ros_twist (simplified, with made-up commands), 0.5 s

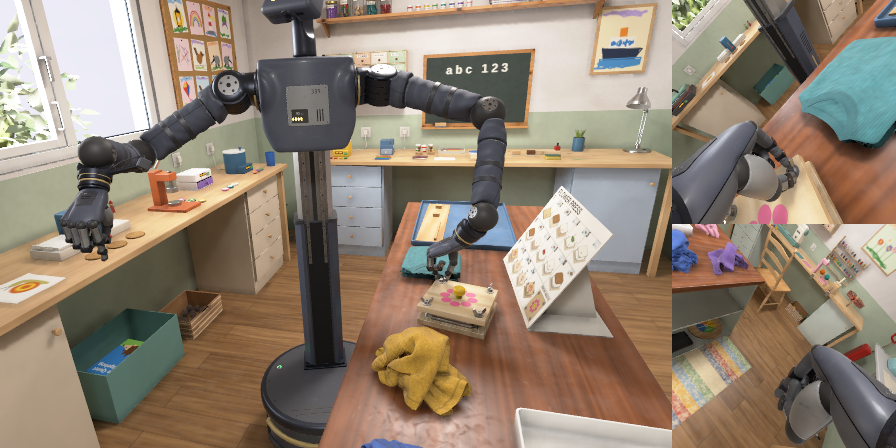R 578 -445 294, 0 -1 -100, 100 0 0, 0, tips 21 44 80, 17 48 125, 6 43 74, -10 40 66, -22 39 60. L 357 348 73, 1 0 -100, 57 83 1, 0, tips 15 -36 125, 16 -59 125, 6 -43 75, -10 -40 66, -21 -39 60. Base. Camera 1413 5 629, -94 4 -34, 6 100 -5

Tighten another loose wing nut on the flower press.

right_twist: {linear: {x: 0.000, y: 0.000, z: 0.000}, angular: {x: 0.00, y: 0.00, z: 0.00}}
right_gripper: {position: 0.000}
right_thumb: {thumb_x: 0.000, thumb_y: 0.000, thumb_z: 0.000}
right_index: {index_x: 0.000, index_y: 0.000, index_z: 0.000}
right_middle: {middle_x: 0.000, middle_y: 0.000, middle_z: 0.000}
right_ring: {ring_x: 0.000, ring_y: 0.000, ring_z: 0.000}
right_little: {little_x: 0.000, little_y: 0.000, little_z: 0.000}
left_twist: {linear: {x: 0.002, y: 0.001, z: -0.001}, angular: {x: 0.00, y: 0.00, z: -0.09}}
left_gripper: {position: 0.000}
left_thumb: {thumb_x: -0.002, thumb_y: 0.002, thumb_z: -0.001}
left_index: {index_x: 0.000, index_y: 0.000, index_z: 0.000}
left_middle: {middle_x: 0.000, middle_y: 0.000, middle_z: 0.000}
left_ring: {ring_x: 0.000, ring_y: 0.000, ring_z: 0.000}
left_little: {little_x: 0.000, little_y: 0.000, little_z: 0.000}
cmd_vel: {linear: {x: 0.000, y: 0.000}, angular: {z: 0.000}}
